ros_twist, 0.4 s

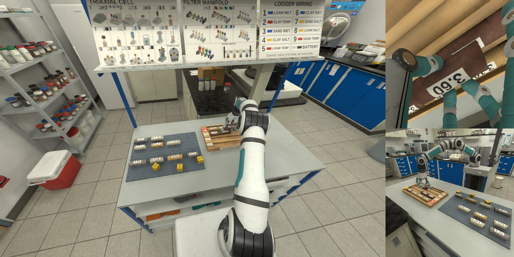R 738 -280 961, 13 0 -99, 99 -1 13, 32, tips 0 -27 147, 89 -29 145, 14 18 146, -13 18 146, -100 -32 140. Base. Camera 26 170 1664, 72 -14 -68, -18 -98 0

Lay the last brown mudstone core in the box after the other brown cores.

twist: {linear: {x: 0.031, y: -0.187, z: -0.015}, angular: {x: 0.00, y: 0.00, z: -0.02}}
gripper: {position: 0.018}
thumb: {thumb_x: 0.000, thumb_y: 0.000, thumb_z: 0.000}
index: {index_x: 0.000, index_y: 0.000, index_z: 0.000}
middle: {middle_x: 0.003, middle_y: 0.000, middle_z: -0.002}
ring: {ring_x: -0.003, ring_y: 0.002, ring_z: 0.002}
little: {little_x: 0.000, little_y: 0.000, little_z: 0.000}
cmd_vel: {linear: {x: 0.000, y: 0.000}, angular: {z: 0.000}}
